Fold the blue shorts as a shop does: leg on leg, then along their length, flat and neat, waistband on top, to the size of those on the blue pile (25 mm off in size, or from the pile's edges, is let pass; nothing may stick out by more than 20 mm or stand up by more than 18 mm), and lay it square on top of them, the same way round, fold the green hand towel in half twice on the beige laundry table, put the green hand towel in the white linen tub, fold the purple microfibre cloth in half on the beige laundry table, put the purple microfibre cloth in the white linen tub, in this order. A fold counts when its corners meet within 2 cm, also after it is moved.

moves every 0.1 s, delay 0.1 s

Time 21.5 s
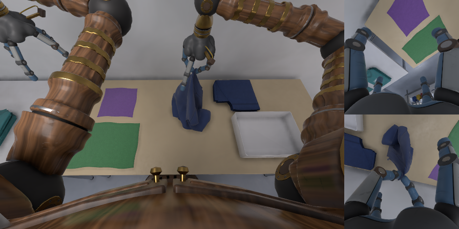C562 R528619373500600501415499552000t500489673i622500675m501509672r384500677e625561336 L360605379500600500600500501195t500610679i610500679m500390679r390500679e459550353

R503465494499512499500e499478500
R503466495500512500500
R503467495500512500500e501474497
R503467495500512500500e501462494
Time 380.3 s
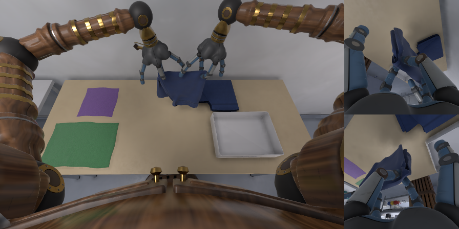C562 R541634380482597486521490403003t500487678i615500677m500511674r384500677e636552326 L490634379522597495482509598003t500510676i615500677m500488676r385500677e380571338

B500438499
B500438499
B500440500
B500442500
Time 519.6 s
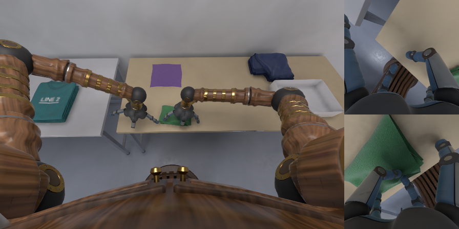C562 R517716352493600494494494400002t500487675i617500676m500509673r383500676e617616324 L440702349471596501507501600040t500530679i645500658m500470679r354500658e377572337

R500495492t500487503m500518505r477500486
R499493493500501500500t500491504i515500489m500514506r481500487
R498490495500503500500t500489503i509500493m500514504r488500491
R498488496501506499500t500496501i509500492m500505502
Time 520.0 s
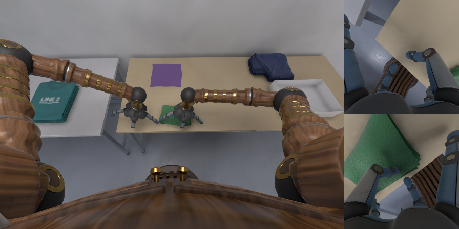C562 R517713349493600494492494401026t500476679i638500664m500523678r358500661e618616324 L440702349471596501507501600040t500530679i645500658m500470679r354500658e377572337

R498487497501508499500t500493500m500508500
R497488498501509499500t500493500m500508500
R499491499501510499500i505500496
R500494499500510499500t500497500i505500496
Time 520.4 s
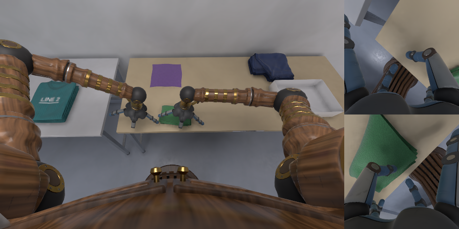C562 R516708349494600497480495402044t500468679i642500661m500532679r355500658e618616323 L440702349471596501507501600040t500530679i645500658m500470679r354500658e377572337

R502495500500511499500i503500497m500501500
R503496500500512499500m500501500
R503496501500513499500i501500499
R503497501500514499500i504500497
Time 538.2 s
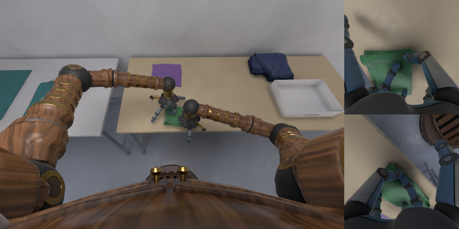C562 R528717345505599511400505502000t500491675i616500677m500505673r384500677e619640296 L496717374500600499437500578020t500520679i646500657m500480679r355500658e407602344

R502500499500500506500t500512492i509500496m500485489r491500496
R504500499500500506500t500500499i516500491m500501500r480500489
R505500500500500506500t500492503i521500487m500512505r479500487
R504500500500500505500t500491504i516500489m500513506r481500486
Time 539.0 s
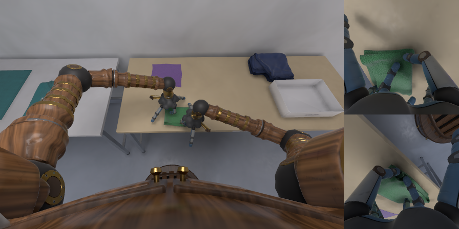C562 R531717345492599512400492502019t500480679i644500659m500519678r355500658e627639288 L495717374500600499437500578020t500520678i646500657m500480679r355500658e407602344

R501495499500500499500t500494500m500507500 Lt500506503
R500492499500500498500t500498500i501500499m500502500 L499502498
R500488500500500498500t500493500m500506500 Lm499492504
R501485500500500498500t500497500m500503500
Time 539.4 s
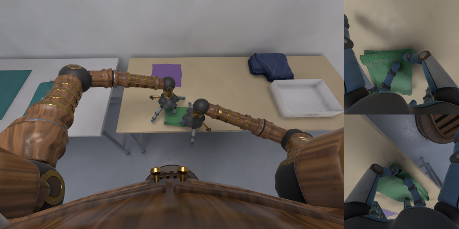C562 R531714345493599512400493502030t500475679i646500657m500525679r354500657e628638288 L495717374500600499437500578020t500520678i646500657m500480679r355500658e407602344

R501483499500500497500t500493500m500507500 Lm500492504
R501482499500500497500t500498500m500503500
R500484500500500497500t500494500m500506500
R499488500t500496500
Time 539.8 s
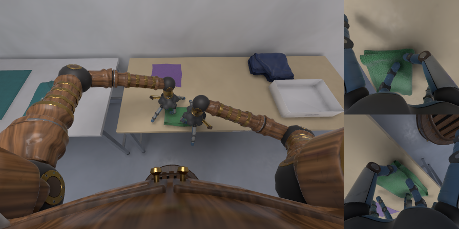C562 R532707346497599512400496502042t500469679i646500657m500531679r354500657e628636291 L495717374500600499437500578020t500520678i646500657m500480679r355500658e407602344

R499493499
Lt500505503
hold
hold
R502500499500497499500 L498498499500498499500
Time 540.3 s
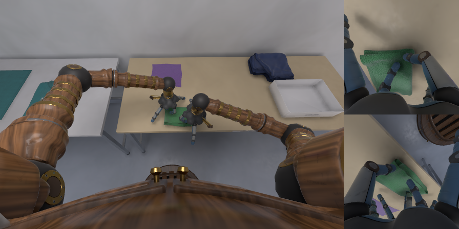C562 R532704346498599511400498502049t500465679i646500657m500535679r354500657e628635293 L495717374500600499437500578020t500519679i646500657m500480679r355500658e407602344

R506499498499494499500 L497493499500496498500t500504503m500493504
R508498497499492499500 L496490500500496498500
R510498497499491499500t500501500m500499500 L496490500500495498500t500501501m500498501
R510498496499490499500 L497493500500494499500t500499499m500501499
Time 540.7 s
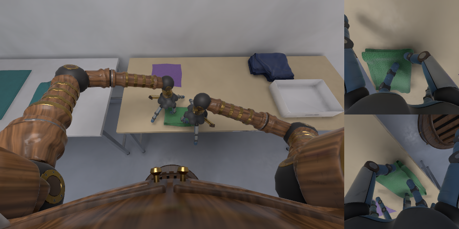C562 R535704345498599510400499494049t500465679i646500657m500535679r354500657e630633293 L495715374502600499434502575028t500523681i646500657m500475682r355500658e404601343

R511498496499490499500 L498497499500494499500t500496498m500506497
R512499496498489499500 L498499499501493499500t500496498m500507497
R512499497498488499500 L497500500501493499500t500496498m500506497
R511499497498487499500 L498500500500493498500t500498499m500504499
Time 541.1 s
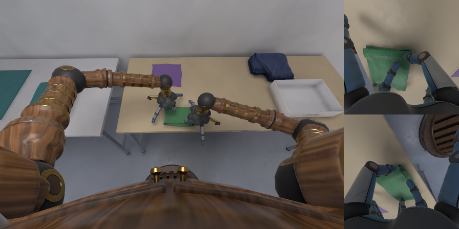C562 R540704343498600508402500478048t500466679i646500657m500534679r354500657e635627294 L494713375504600500426503568021t500520680i646500657m500479680r355500658e401602342

R511498497499486499500 L498500499500493498500m500502499
R510498497499485499500 L498499499501493499500t500496498i499500502m500505497r501500500e498501498
R507499497498485499500 L498499499501492499500t500499500i501500500m500501500r499500499
R505500498498484498500t500503499i499500502m500495499r501500502 L498499499501492499500r497500497
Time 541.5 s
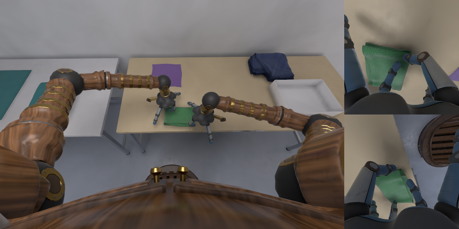C562 R545704342498600506409501458048t500466679i646500657m500534679r354500657e640619296 L493713375506600501420504559014t500517678i646500657m500484678r356500659e399603340

R503500499499484499500t500501500i500500501m500499500r500501500 L498500500501493499500t500500501r496500496
R500499499499484500500t500503499i498500502m500496499r502500501 L499500500500493499500t500497499i498500501m500504498r498500498
R499499499500484500500t500499501i500500499m500502501r500500499 L499500499500494498500t500499500i499500500m500501500r496500496
R498500498501483500500i501500499r497500497 L499502499501496499500i501500499
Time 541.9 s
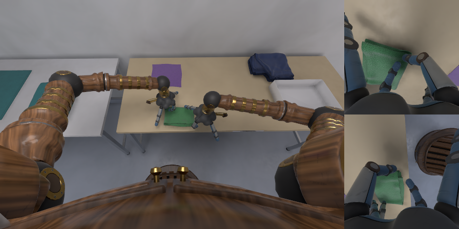C562 R546704342499600503423501436043t500468678i645500658m500531678r357500660e641613301 L493714375507600502413505549012t500515679i645500658m500484678r358500661e397605339

R498500498501483501500t500499501m500502501r497500497 L499505498501497500500i505500496
R498500499501484501500 L500509498i505500496
R498501500501484501500 L499511499
R497502499500483500500r497500497 L499507499t500501500
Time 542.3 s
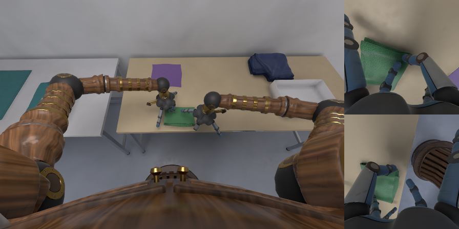C562 R546704342497600504442501419045t500467679i646500657m500533679r360500663e642607304 L493716375508600504411505545011t500515679i646500658m500484679r357500660e397607338

R497502499500484500500r497500497 L499503499m500499500
R496502499501485501500 Lt500502501
R496502499501485501500r495500496
R495502499501485501500 Lm500499501
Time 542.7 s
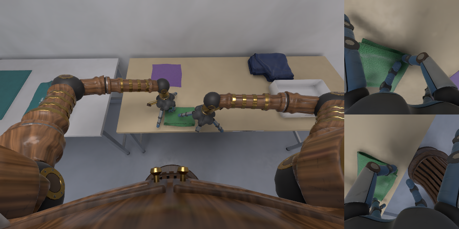C562 R545706342495600504464502407045t500467679i646500657m500533679r363500665e642602309 L493718375508600504411505545010t500515678i645500659m500485678r357500660e398608337

R495503499500485501500t500501500m500499500r494500495 Lt500503502
R495503499500486500500r495500496
R493503500501488500500r496500496 Lm500498501
R487505503501489501500e490503510
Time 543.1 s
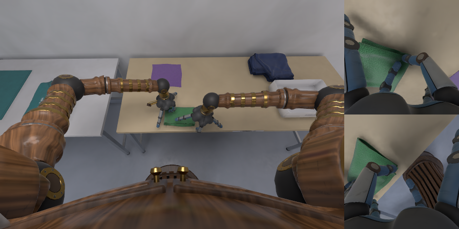C562 R543707342494600503486502401044t500468679i646500657m500532679r357500660e640598313 L493718375508600504411505545011t500515678i645500659m500485678r357500660e398608337

R481508507500489501500 Lt500503502
R476510510500490501500 Lt500504502
R474511512500492501500 Lm500498502
R476510512501493501500
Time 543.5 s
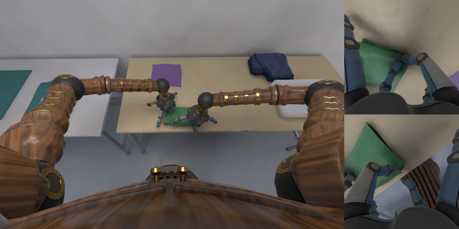C562 R535711345492600502503502400044t500468679i646500657m500532679r354500658e633600320 L493717375508600504411505545011t500515679i645500659m500485678r357500660e397608337

R480508509501494501500
R488504504 Lm499497501
Lt500505502
hold
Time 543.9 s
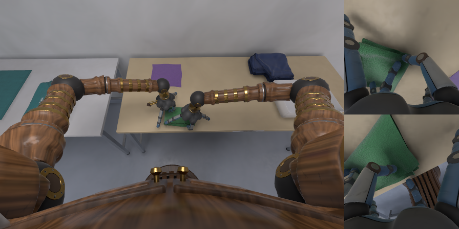C562 R527714349491600501512503401044t500468679i646500657m500532679r354500658e626602325 L493717375508600504411505545011t500515678i645500659m500485679r357500660e398608337

hold
R500501499499500500500
R499502499
R499503500498499500500
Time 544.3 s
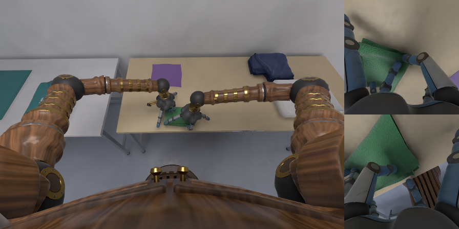C562 R527715349491600501511502401044t500468679i646500657m500532679r354500658e626602325 L493717375508600504411505545011t500516678i645500659m500485678r357500660e398608337

R499504499498499499500 Lm499496502
R499503499498500499500 Lt500505503
R499503499t500502500m500498500
R500502500499500500500t500505498i499500501m500494498r501500501
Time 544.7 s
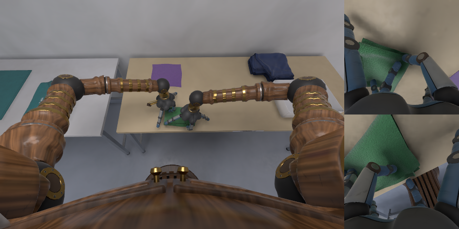C562 R527716349491600498512499401044t500468679i646500657m500532679r354500658e624603326 L493717375508600504411505545012t500516679i645500659m500485679r357500660e398608337

R500500501t500503500i499500500m500497500r499500500
R499499502t500502499m500497499
R499500503t500507497i496500503m500491496r504500504 Lm500496502
R499500503t500512494i495500504m500483491r507500506
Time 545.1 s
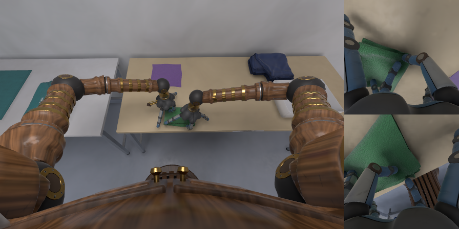C562 R527717350491600497512498401036t500472678i645500658m500528678r353500657e624603327 L493717375508600504411505545012t500516679i645500659m500484679r357500660e398608337

R499500503t500512494i493500506m500482491r509500507
R499499503i492500506m500489495r509500507
R499499503t500504499i492500506r506500504
R499499503t500502500i492500505m500498500r502500502
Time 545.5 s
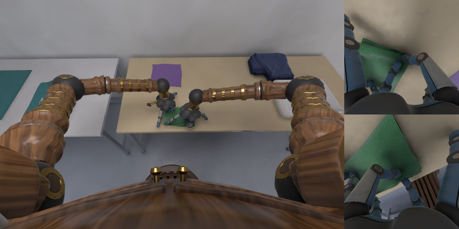C562 R527717352491600497512498401006t500485672i638500664m500510670r367500668e623603327 L493717375508600504411505545012t500516679i645500659m500484679r357500660e398608337

R499499502t500502500i492500505m500498500
R499499502t500503499i492500505m500497499r499500499 Lm500495503
R499499502t500504499i492500504m500495498r501500501 Lt500506502
R499499502t500505499i492500504m500495498r504500502
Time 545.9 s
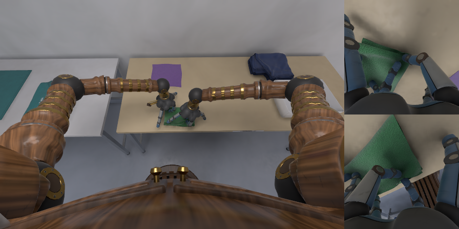C562 R526717353491600497512498401003t500486673i628500670m500509670r370500671e623603328 L493717375508600504411505545012t500516679i645500659m500484679r357500660e398608337

R499499502i494500504
R499499502i496500503m500494498
Rt500505498i495500503m500493497r504500502
Rr505500503 Lt500505503
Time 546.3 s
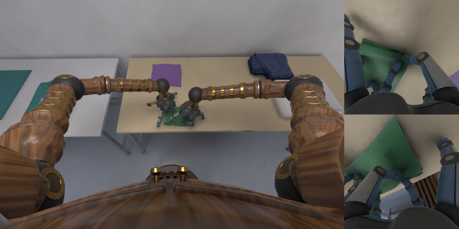C562 R526716354491600497512498401001t500488674i620500675m500509672r375500673e622602328 L493717375508600504411505545013t500516678i645500659m500484679r357500660e398608337

R500500500i497500501m500492496r505500502
Rt500506497
Rr502500501
Rm500491495r504500502 Lm499495502
